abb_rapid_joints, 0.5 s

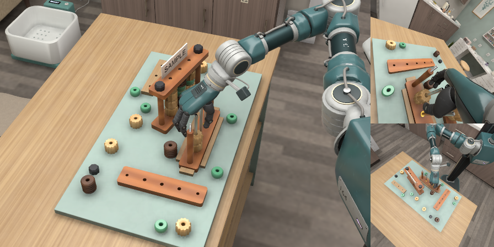R joints 78 115 -84 132 83 -46 11, 349 -375 121, 0 0 -100, 98 18 0, 47, tips 15 16 124, 24 78 126, 6 77 126, -10 41 66, -21 39 60. Torso joints 629. Base. Camera 553 494 1064, -14 -68 -72, -98 20 0
MoveAbsJ [78.3,114.6,-84.3,132.4,83.2,-46.5,10.7], vmax, fine, tool0;
g_MoveTo 46.7;
Set_thumb [15.3,15.8,124.5];
Set_index [23.9,77.8,125.8];
Set_middle [6.0,77.2,125.7];
Set_ring [-9.8,40.6,65.6];
Set_little [-21.5,39.1,59.8];
Set_torso [628.7];
Set_base [0.0,0.0,0.0];

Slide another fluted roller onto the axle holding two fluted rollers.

MoveAbsJ [82.2,115.8,-73.6,130.0,94.0,-58.1,7.0], vmax, fine, tool0;
g_MoveTo 59.0;
Set_thumb [15.3,10.3,124.5];
Set_index [23.9,83.3,125.8];
Set_middle [6.0,83.7,125.7];
Set_ring [-9.9,40.6,65.4];
Set_little [-20.9,38.6,60.1];
Set_base [-0.1,-0.2,0.0];
